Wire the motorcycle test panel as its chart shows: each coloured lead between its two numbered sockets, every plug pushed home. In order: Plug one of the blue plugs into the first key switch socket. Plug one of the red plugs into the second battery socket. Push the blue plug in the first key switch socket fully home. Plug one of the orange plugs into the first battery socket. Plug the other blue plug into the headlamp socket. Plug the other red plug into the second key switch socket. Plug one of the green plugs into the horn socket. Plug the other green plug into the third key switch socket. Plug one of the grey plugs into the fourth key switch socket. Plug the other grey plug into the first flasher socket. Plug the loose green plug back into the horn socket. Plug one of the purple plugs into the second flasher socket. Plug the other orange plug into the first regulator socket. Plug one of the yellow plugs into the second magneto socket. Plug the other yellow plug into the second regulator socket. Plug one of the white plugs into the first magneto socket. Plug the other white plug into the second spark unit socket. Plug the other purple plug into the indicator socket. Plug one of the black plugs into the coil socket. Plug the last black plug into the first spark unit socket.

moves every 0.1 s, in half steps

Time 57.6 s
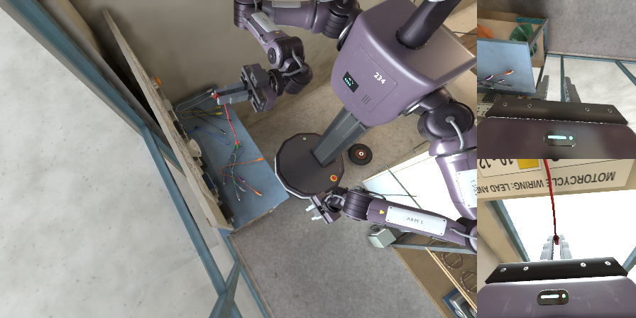C571 R483615327408483464537500407011e503641429 L566743270474596485550500413030e649656250

hold
hold
hold
hold
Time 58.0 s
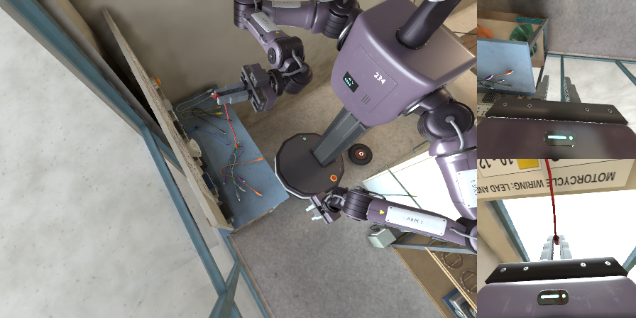C571 R483615327408483464537500407011e503641429 L566743270474596485550500413030e649656250

hold
hold
hold
hold
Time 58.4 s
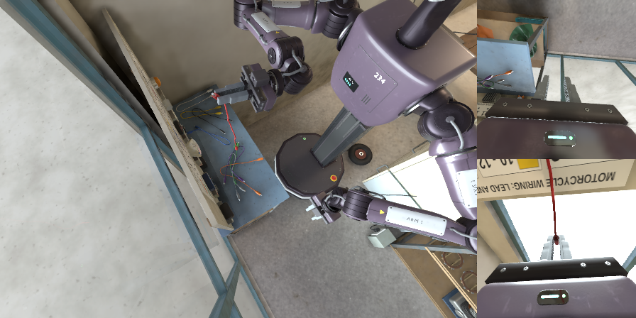C571 R483615327408483464537500407011e503641429 L566743270474596485550500413030e649656250

hold
hold
hold
hold
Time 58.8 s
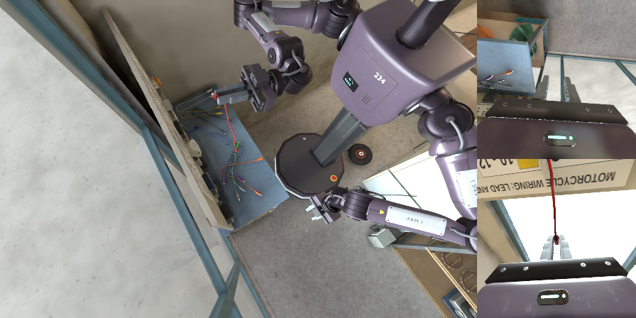C571 R483615327408483464537500407011e503641429 L566743270474596485550500413030e649656250

hold
hold
hold
hold
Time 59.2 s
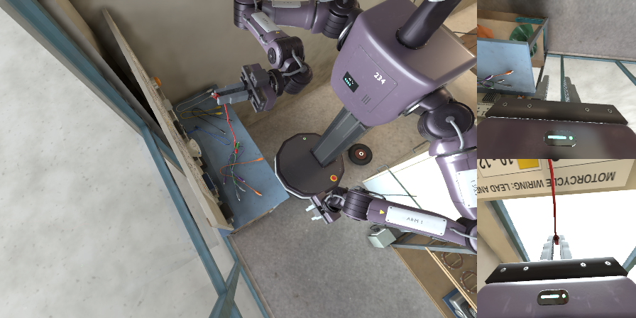C571 R483615327408483464537500407011e503641429 L566743270474596485550500413030e649656250

hold
hold
hold
hold
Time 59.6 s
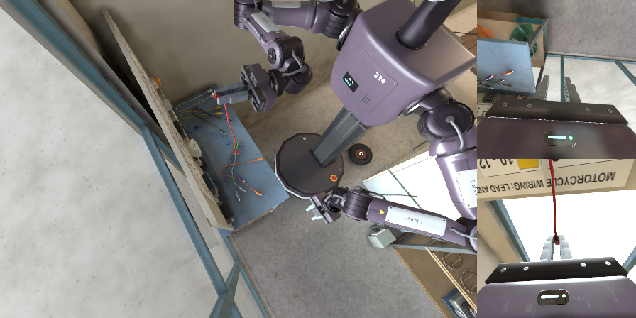C571 R483615327408483464537500407011e503641429 L566743270474596485550500413030e649656250

hold
hold
hold
hold
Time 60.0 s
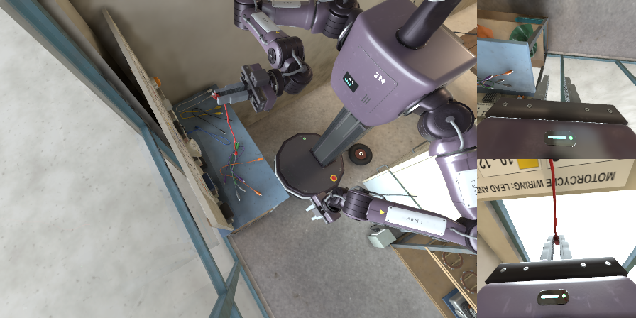C571 R483615327408483464537500407011e503641429 L566743270474596485550500413030e649656250

hold
hold
hold
hold
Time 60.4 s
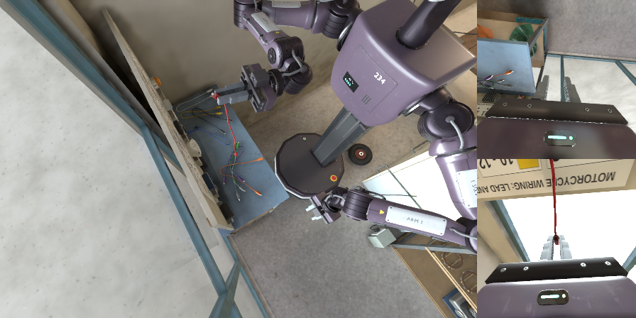C571 R483615327408483464537500407011e503641429 L566743270474596485550500413030e649656250

hold
hold
hold
hold
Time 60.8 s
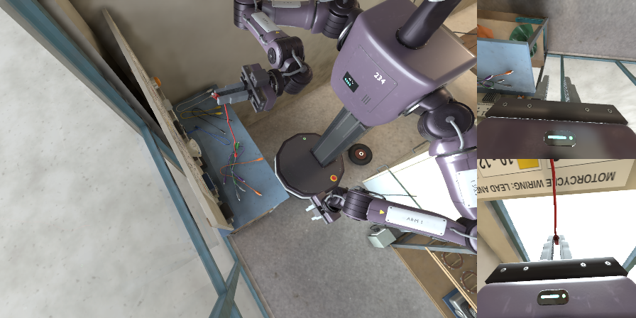C571 R483615327408483464537500407011e503641429 L566743270474596485550500413030e649656250

hold
hold
hold
hold
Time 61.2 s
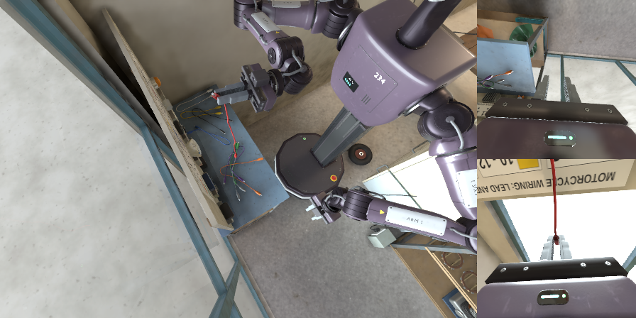C571 R483615327408483464537500407011e503641429 L566743270474596485550500413030e649656250

hold
hold
hold
hold
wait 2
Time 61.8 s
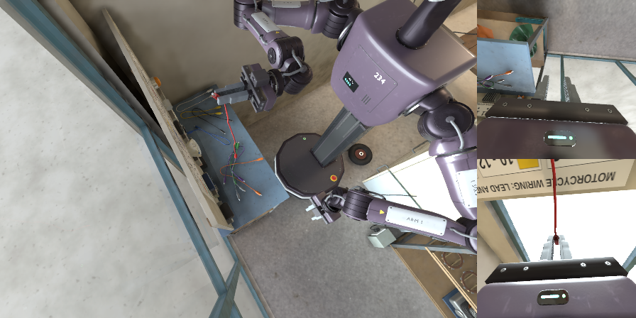C571 R483615327408483464537500407011e503641429 L566743270474596485550500413030e649656250

hold
hold
hold
R495500515
R490504529500498498500
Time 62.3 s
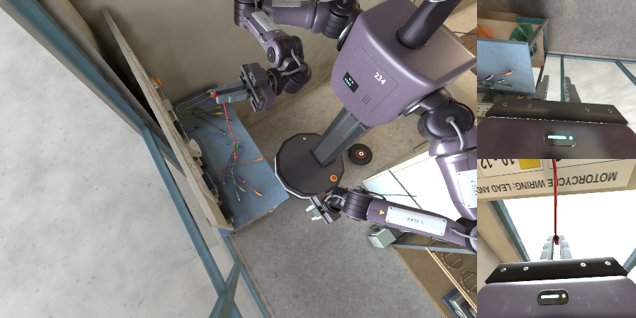C571 R482615328408483464537500407011e504641430 L566743270474596485550500413030e649656250

R483508542
R479508553500500498500
R476508558500500498500
R475512560501498496500
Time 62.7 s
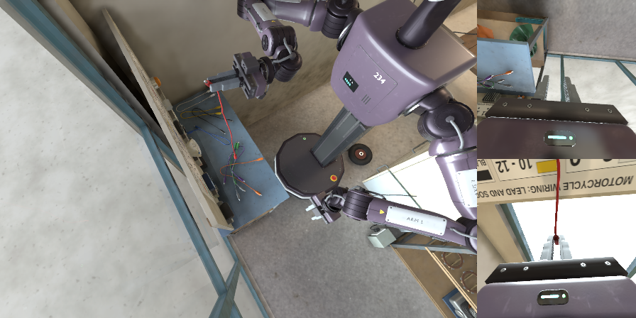C571 R477618339408485463538500407011e506644442 L566743270474596485550500413030e649656250

R470512569501498496500
R465514581503498496500e544484595
R459518594503496496500
R454520605501496494500
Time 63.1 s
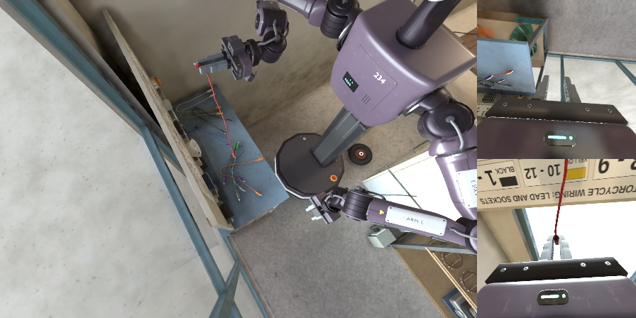C571 R469621354409488461540500408011e518642464 L566743270474596485550500413030e649656250

R453526609501498494500
R451530609504498493500
R450536604504496493500
R454544597504496491500
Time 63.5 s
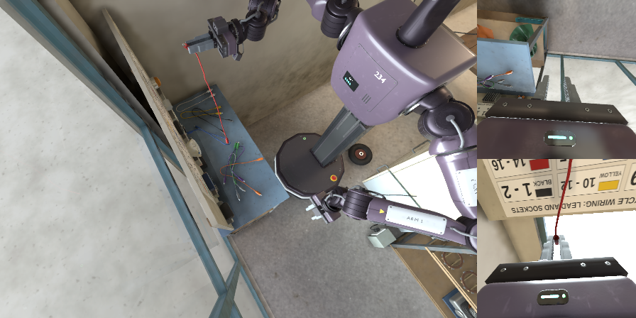C571 R457630381409495458542499409011e541641485 L566743270474596485550500413030e649656250

R457552591506498489500
R458558587507498487500e562496527
R461568582507498487500e549498518
R464574576507498485500e534498511
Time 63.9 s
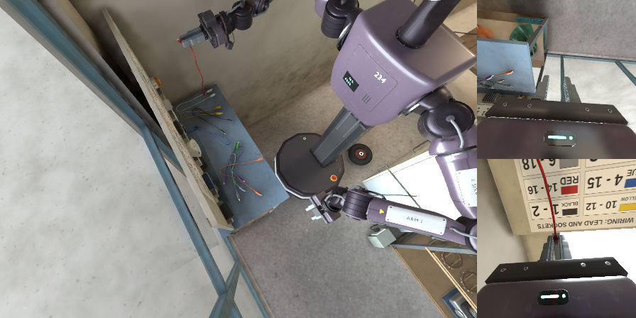C571 R448644400410505456544500410011e556639492 L566743270474596485550500413030e649656250

R468584565508498483500e521494506
R473590552510498482500
R484596529510498480500
R494596507510498480500
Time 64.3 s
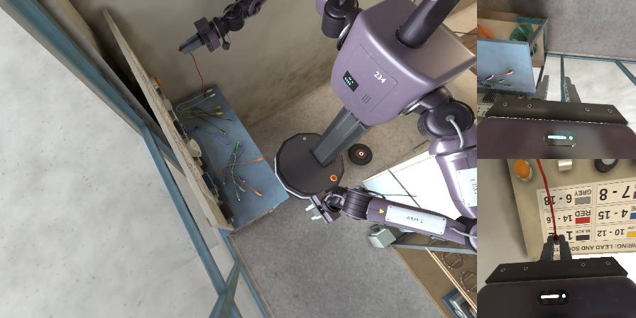C571 R442664409413521456545499411011e558638492 L566743270474596485550500413030e649656250

R502596492510498480500
R508596483510498480500
R511598476510500482500
R513600468512500480500
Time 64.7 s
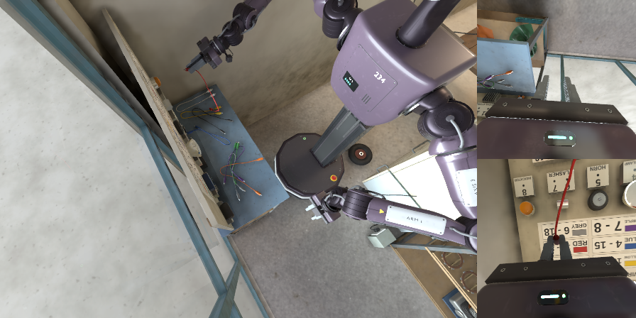C571 R443687404418537457546499411011e551638490 L566743270474596485550500413030e649656250

R518596451512498480500
R525594436510498482500
R529592428510500482500
R529590426510500482500
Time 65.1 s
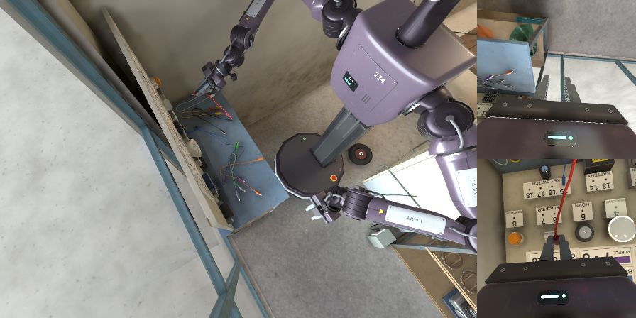C571 R447705392424551459547500412011e538644483 L566743270474596485550500413030e649656250

R527590426510498482500
R525594428510498482500e429534437
R521594429510498482500e431534427
R516592432512498482500e438540422
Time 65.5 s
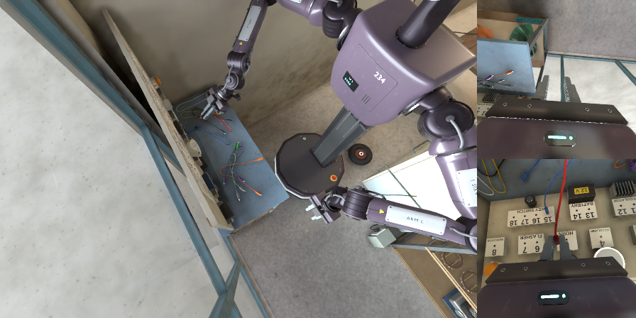C571 R452729374434565463548500412011e523651470 L566743270474596485550500413030e649656250

R511588437512498482500
R502576439509498484500
R494564448507500487500
R494556458506500489500
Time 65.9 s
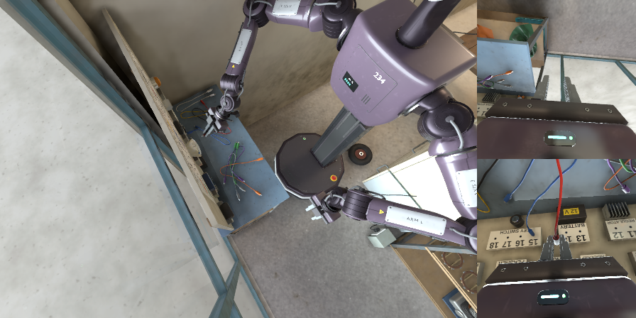C571 R452744363441574467549500413011e513660454 L566743270474596485550500413030e649656250

R499550465506500491500
R502546470504500491500
R497538473504498491500e488516451
R491528476503498495500e489512453
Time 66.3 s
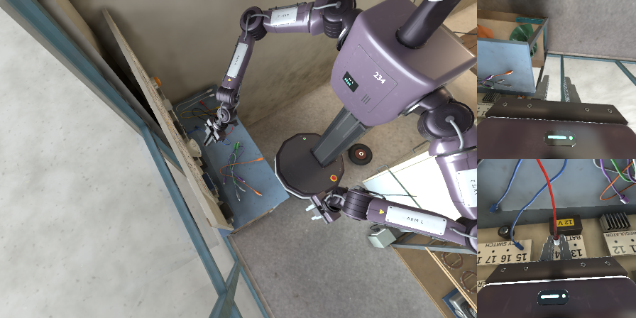C571 R450756354448580470550500413011e510665442 L566743270474596485550500413030e649656250

R487514483e493510464
R489504492e495504476
R495498497500500500500e497500487
hold
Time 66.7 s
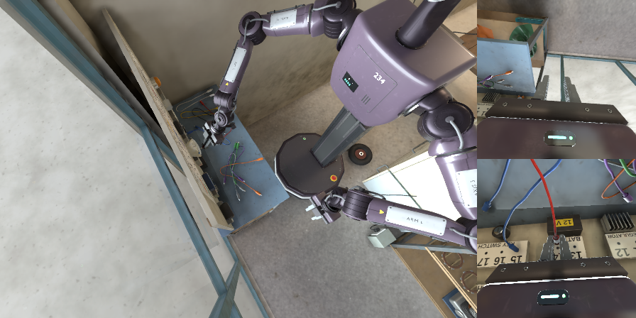C571 R448757352448580470550500413011e509666438 L566743270474596485550500413030e649656250

hold
hold
hold
hold
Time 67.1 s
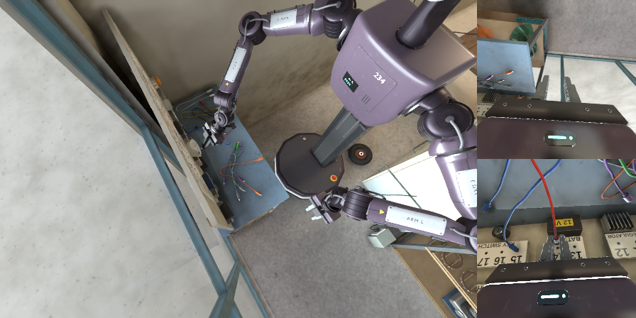C571 R448757352448580470550500413011e509666438 L566743270474596485550500413030e649656250

hold
hold
R502498500
hold
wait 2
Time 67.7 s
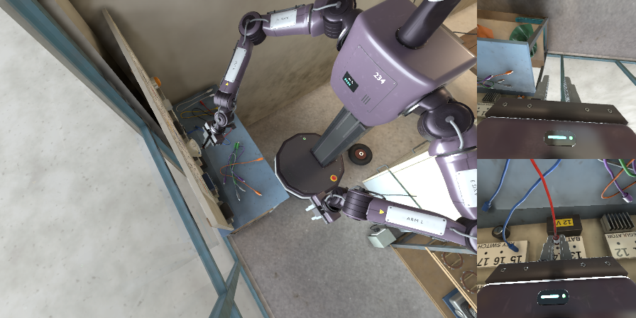C571 R448757352448580470550500413011e509666437 L566743270474596485550500413030e649656250

hold
hold
hold
hold
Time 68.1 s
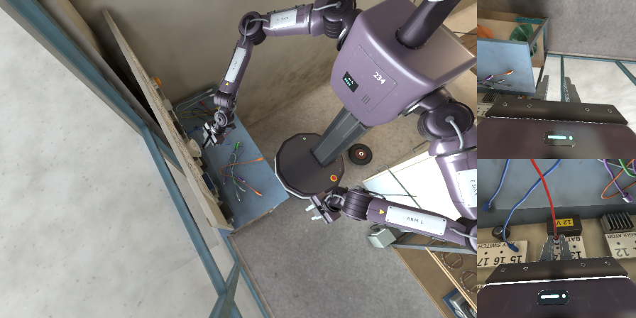C571 R448757352448580470550500413011e509666437 L566743270474596485550500413030e649656250

hold
R492498498
R483498492500500498500
R480496490
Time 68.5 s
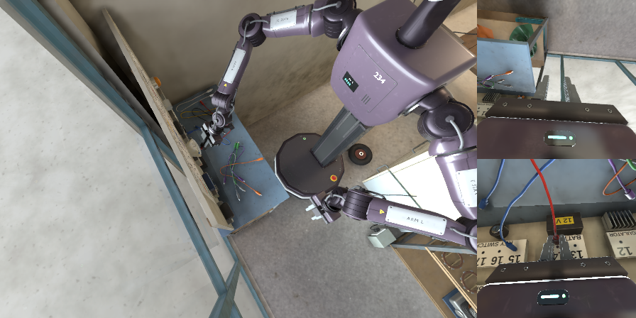C571 R447757351449581470550500413011e509667436 L566743270474596485550500413030e649656250

R480498490
R483498492
R487496493
R489496494
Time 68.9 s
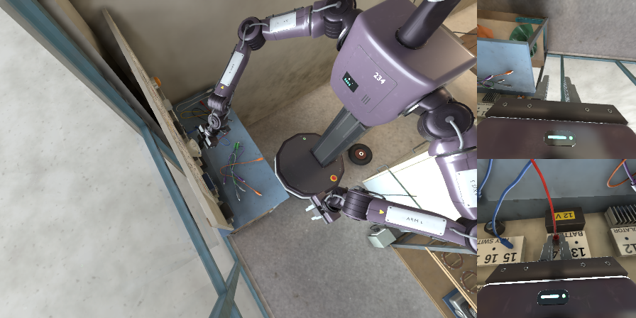C571 R442757349449581471550500413011e508667432 L566743270474596485550500413030e649656250

R489498496
R487498495
R485498493
R483498493
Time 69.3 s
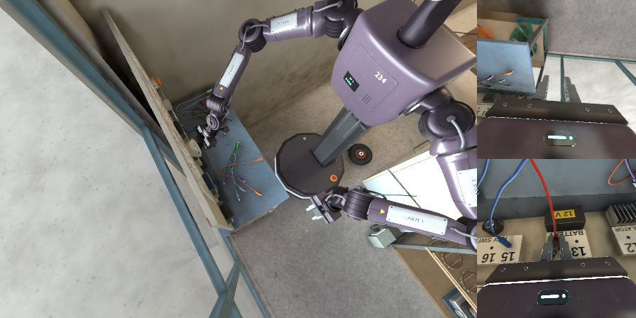C571 R441757348450581471550500413011e508668430 L566743270474595485550500413030e649656250

R481498492
hold
hold
R483498493501502496500
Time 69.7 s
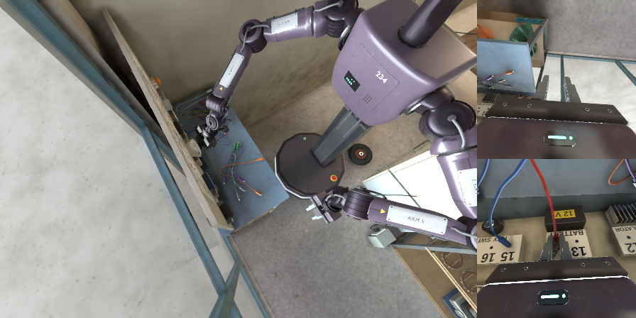C571 R441757348450582471550500413010e508668428 L566743270474595485550500413030e649656250

R483496493504500491500
R483498494500494498500
R483498494494488507500
R483500494491492514500
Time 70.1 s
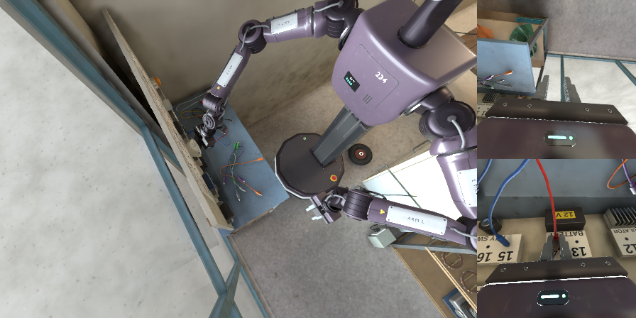C571 R440757348455584470555499417011e508667427 L566743270474596485550500413030e648656250

R485500495488498518500
R487500493491506516500
R491498494493514513500
R491496492497518504500
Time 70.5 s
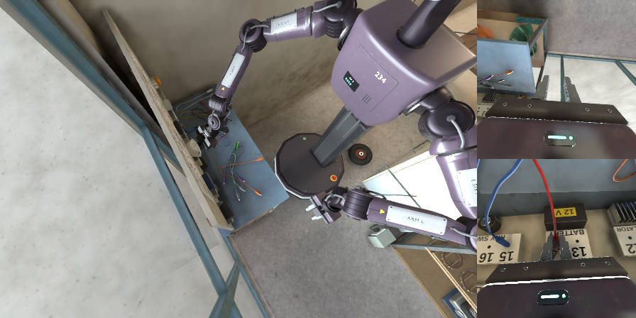C571 R440758348445577469550501413011e509669431 L566743270474595485550500413030e649656250

R491496492501516496500
R491494494502510490500e494494468
R491494494505504487500
R491494496504496489500
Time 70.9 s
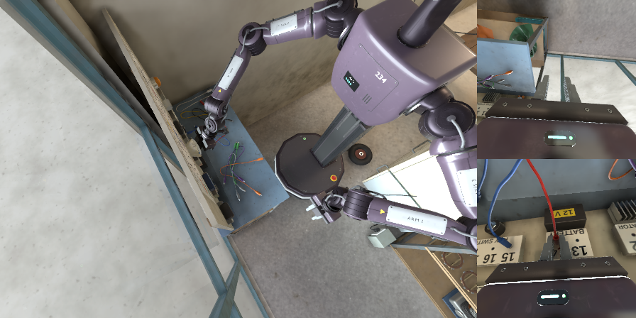C571 R440757347451584476545500411011e508668426 L566743270474595485550500413030e649656250

R489494496501490494500
R489496496497492505500
R491498496491496514500
hold
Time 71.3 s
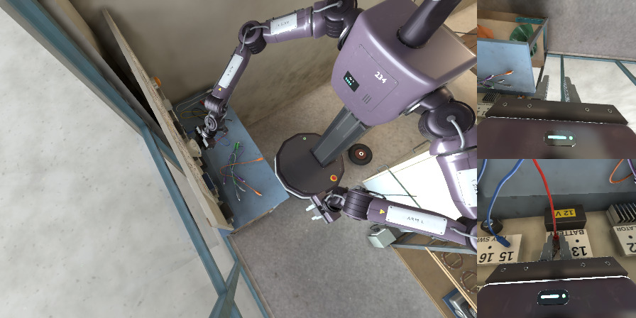C571 R440757348451582472550500413011e508668428 L566743270474596485550500413030e649656250

R491496496
R491496496497502504500
hold
hold
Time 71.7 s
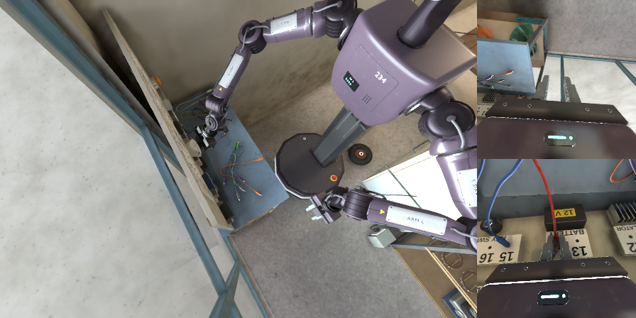C571 R440757348450581471550500413011e508668429 L566743270474596485550500413030e649656250

R498496500
R504496503
R505496503
hold
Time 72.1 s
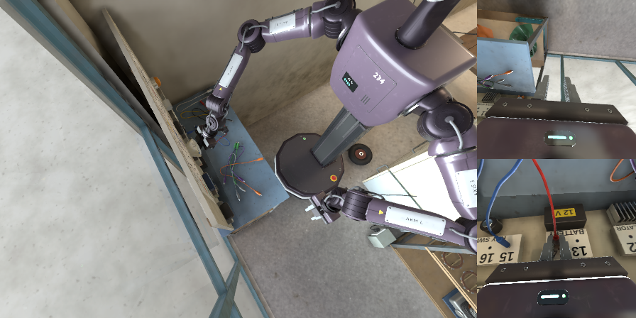C571 R440757348449581471550500413011e508668430 L565743270474596485550500413030e649656250

hold
R505496503500500500513
hold
hold
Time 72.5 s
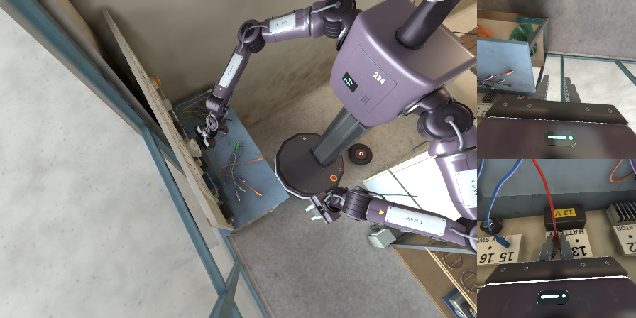C571 R440757348449581471550500413022e508668430 L566743270474596485550500413030e649656250

hold
R502498502
hold
R509490506
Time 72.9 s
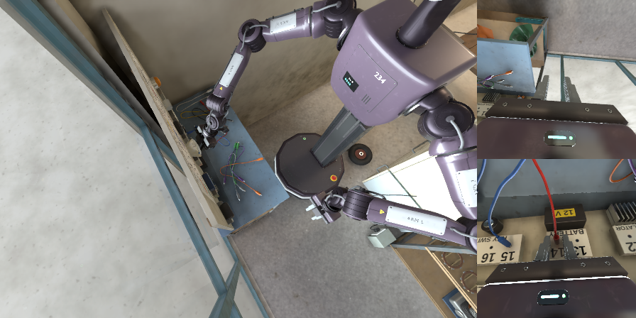C571 R440757348449581471550500413024e508668430 L566743270474596485550500413030e649656250

R525474515
R529460539500500502500
R523452570497500505500
R498454589494500509500e517466585
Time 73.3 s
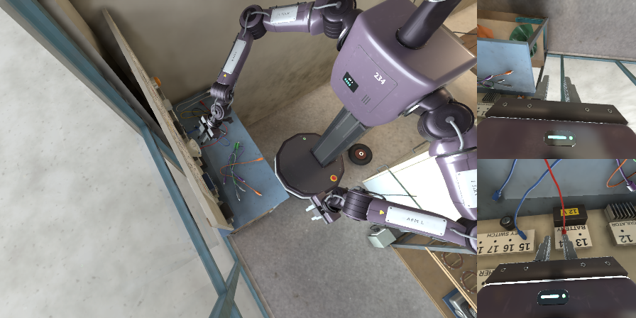C571 R445748359446579469549500413024e510664443 L566743270474596485550500413030e649656250

R466464597494500511500e520470571
R446486583494498511500e517486546
R447514559494498507500e509504516
R461528533497500505500e499510494
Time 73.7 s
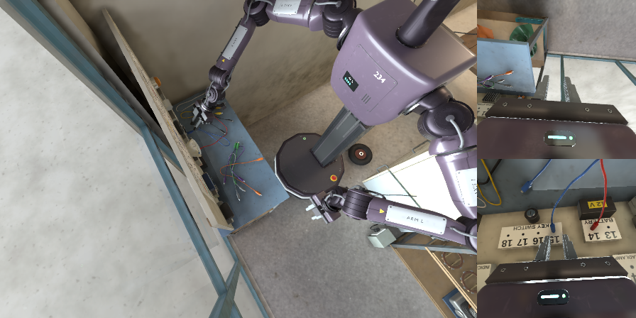C571 R435747375442574466550499413024e514660455 L566743270474596485550500413030e649656250

R480530510e495514483
R496522501
R504508501
R504498501
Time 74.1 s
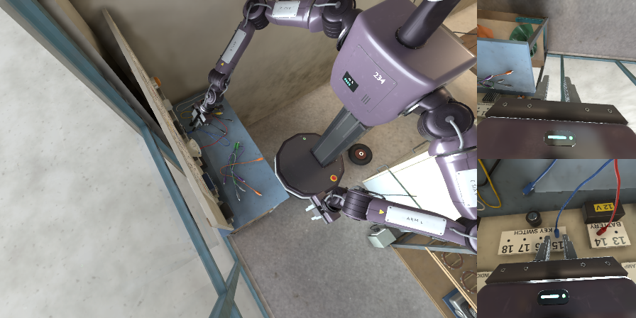C571 R433752375441573466550500413024e513662453 L566743270474596485550500413030e649656250

hold
hold
R489510494
R480520486
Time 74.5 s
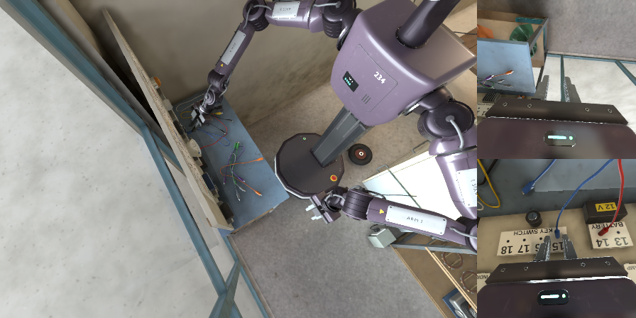C571 R431753374441573466550500413024e513663451 L566743270474596485550500413030e649656250

R480522486
R484518489
R491510494
hold
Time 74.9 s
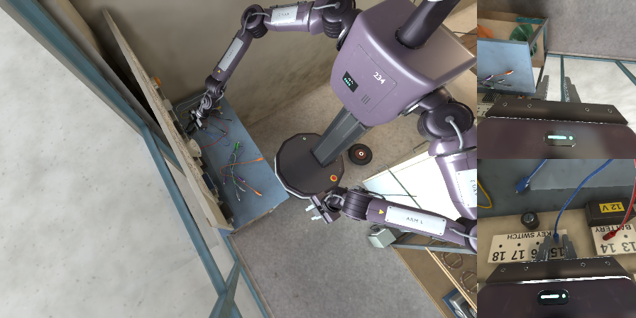C571 R428757372441573466550500413024e512666446 L566743270474596485550500413030e649656250

hold
R502496502500500500476
R502498502
hold
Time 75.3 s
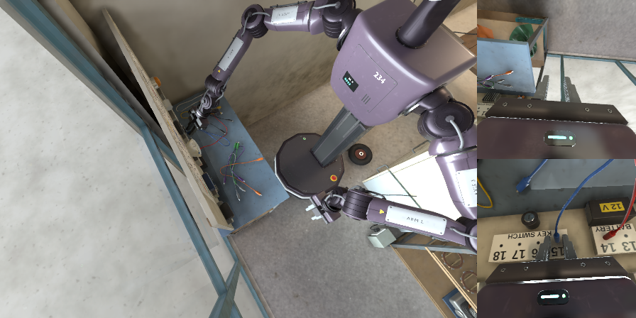C571 R428757372441573466550500413016e512666446 L566743270474596485550500413030e649656250

hold
hold
hold
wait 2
R489496494506500491500
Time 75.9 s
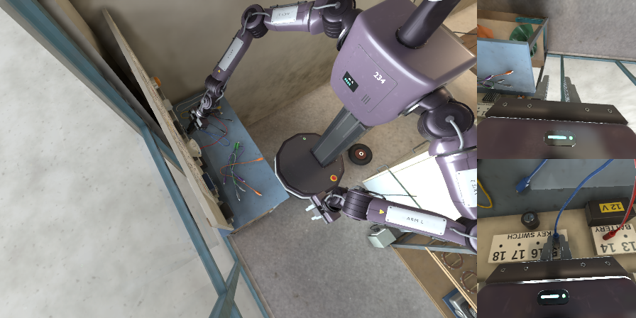C571 R428757372442574466550500413011e512666446 L566743270474596485550500413030e649656250

R478496487509500484500
R476492487506502491500
hold
R478490489497502505500
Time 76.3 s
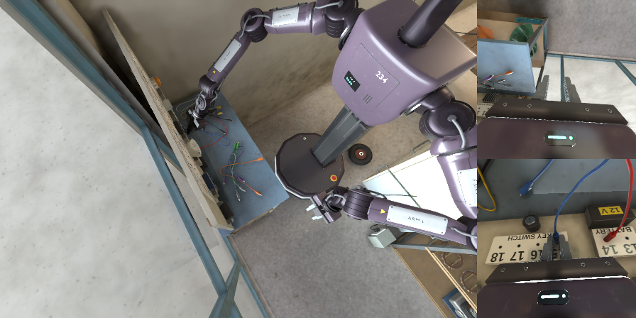C571 R428757372449581471550500414011e509665440 L566743270474595485550500413030e649656250

hold
R480490490497502505500
R482488490500502500500
R484486491501500494500
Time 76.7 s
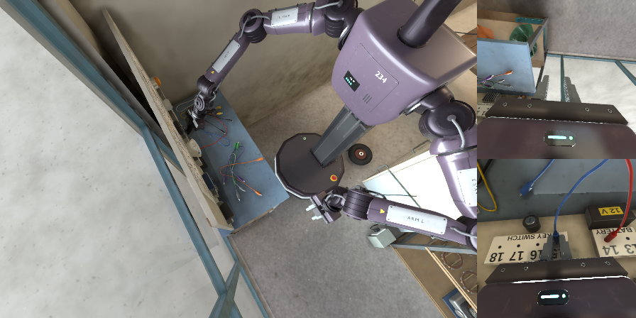C571 R427757372451583472550501414011e509665438 L566743270474595485550500413030e649656250

R483488492498494500500
R485488493494490509500
R487490493489492516500
R487492493488498520500
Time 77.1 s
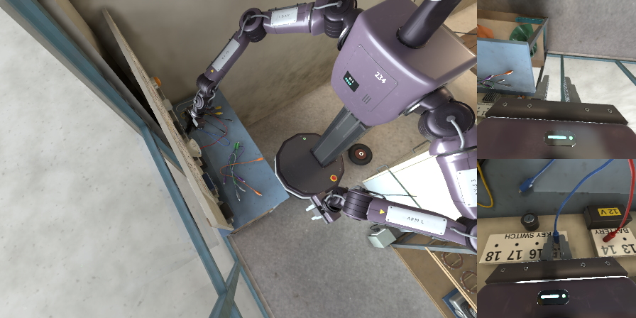C571 R427757371451581467556500417011e509665440 L566743270474595485550500413030e649656250

R487494493488508518500
R489494492491516514500
R489492492497518505500
R490492490500516498500
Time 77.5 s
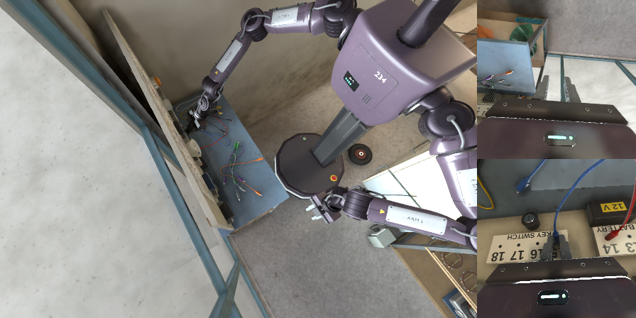C571 R427757371444578471547501412011e510667442 L566743270474596485550500413030e649656250

R489490492502510492500
R489490492504504489500
R489490494504496491500
R487490495501488496500
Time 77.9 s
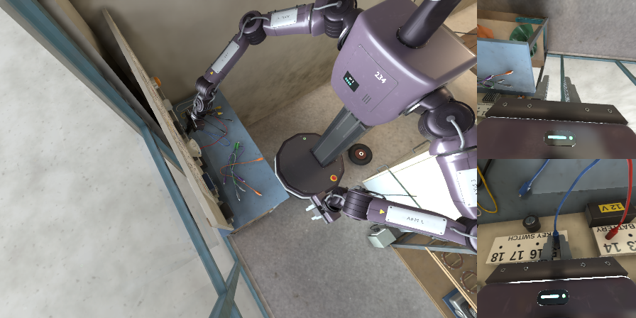C571 R427757371452584474547500412011e509666437 L566743270474596485550500413030e649656250

R487492495494492507500
R487492493491498516500e502500511
Re503502507
R489492494
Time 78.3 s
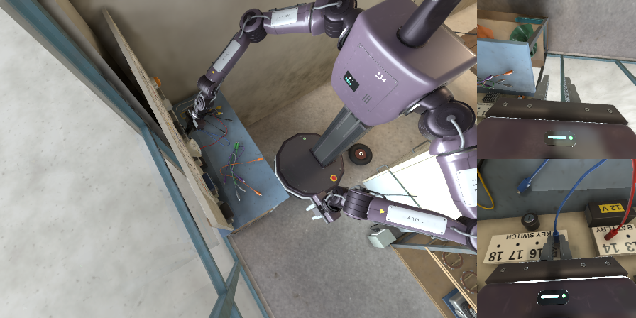C571 R427757371449581470550500413011e509665439 L566743270474595485550500413030e649656250

hold
hold
R496492499
R504492503
hold
